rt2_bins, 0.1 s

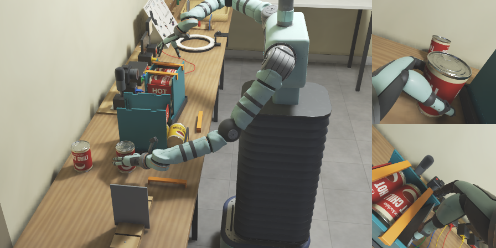R 528 -205 272, 0 0 -100, 100 0 0, 81, tips 13 -10 103, 18 89 104, 3 90 105. L 614 356 56, 43 -77 -47, -87 -49 0, 81, tips 13 11 103, 18 -89 104, 3 -90 105. Base. Camera 149 1838 1177, 12 -84 -53, -99 -14 -1

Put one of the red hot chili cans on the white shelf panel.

0 128 128 128 128 128 128 0 128 128 128 128 128 128 128 128 128 128 128 128 128 128 128 36 128 123 128 128 132 128 128 133 128 128 128 128
